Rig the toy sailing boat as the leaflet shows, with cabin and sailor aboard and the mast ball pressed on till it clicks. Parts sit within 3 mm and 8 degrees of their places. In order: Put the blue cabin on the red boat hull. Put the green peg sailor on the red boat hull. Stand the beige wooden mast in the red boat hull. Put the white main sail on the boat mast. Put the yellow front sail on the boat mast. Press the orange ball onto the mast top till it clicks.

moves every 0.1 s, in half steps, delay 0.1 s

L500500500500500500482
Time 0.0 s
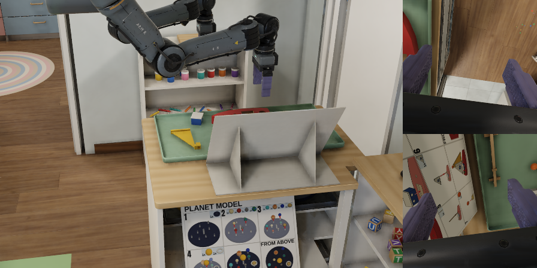C529 R551674651500600500483500599094e475627603 L504683765500600500483500598094e431640713

R499492498502500496500 L493500500
R497480499504500492500 L483500499
R493458497509500484500 L463502498
R489432495517500475500 L441500498
R486408493523500466500 L426500497
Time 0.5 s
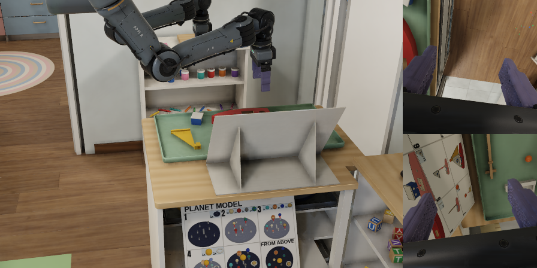C529 R550664651513599508483494598094e469632600 L496683764500600500483500598076e425641709

R484390491525500462500 L424502498
R486380493527500458500 L440502499
R486376493528500455500 L461500499
R484376491528500455500 L480498499
R484374491529500457500 L493500500
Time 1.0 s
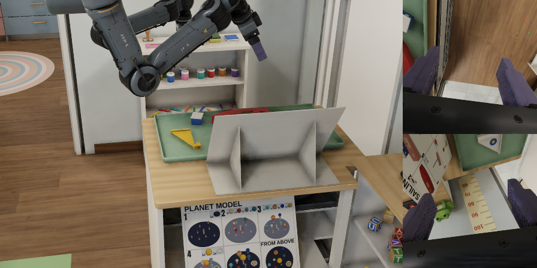C529 R545631648550581531477478595094e455639593 L482683764500600500483500599076e416643703

R483382492526500459500
R486394493523500463500
R489418495519500471500
R492448496512500482500
R496472498506500491500
